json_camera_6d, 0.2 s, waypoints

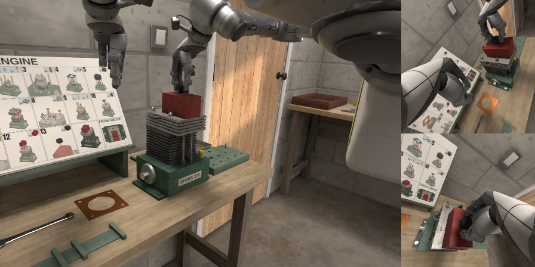R -55 -139 777, -6 96 29, -45 -28 84, 31, tips 14 25 134, 26 73 135, 7 73 135, -11 43 72. L -191 -121 598, -6 95 30, 20 30 -93, 11, tips 15 -31 134, 16 -69 135, 7 -47 80, -11 -44 72. Base. Camera 422, 6 -95 -29
{"right": {"position": [-0.055, -0.139, 0.777], "rotation": [-0.889, 0.081, -0.451, -0.455, -0.284, 0.844], "gripper": 0.031, "thumb": [0.014, 0.025, 0.134], "index": [0.026, 0.073, 0.135], "middle": [0.007, 0.073, 0.135], "ring": [-0.011, 0.043, 0.072]}, "left": {"position": [-0.191, -0.121, 0.598], "rotation": [0.978, -0.002, 0.207, 0.197, 0.303, -0.932], "gripper": 0.011, "thumb": [0.015, -0.031, 0.134], "index": [0.016, -0.069, 0.135], "middle": [0.007, -0.047, 0.080], "ring": [-0.011, -0.044, 0.072]}, "base": [0.000, 0.000, 0.000]}

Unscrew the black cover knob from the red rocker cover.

{"right": {"position": [-0.056, -0.139, 0.776], "rotation": [-0.823, 0.118, -0.556, -0.565, -0.275, 0.778], "gripper": 0.030, "thumb": [0.014, 0.026, 0.134], "index": [0.025, 0.072, 0.135], "middle": [0.007, 0.069, 0.135], "ring": [-0.011, 0.043, 0.072]}, "left": {"position": [-0.191, -0.121, 0.597], "rotation": [0.978, -0.002, 0.207, 0.198, 0.303, -0.932], "gripper": 0.012, "thumb": [0.016, -0.031, 0.134], "index": [0.016, -0.070, 0.136], "middle": [0.007, -0.047, 0.080], "ring": [-0.011, -0.044, 0.071]}, "base": [0.000, 0.000, 0.000]}
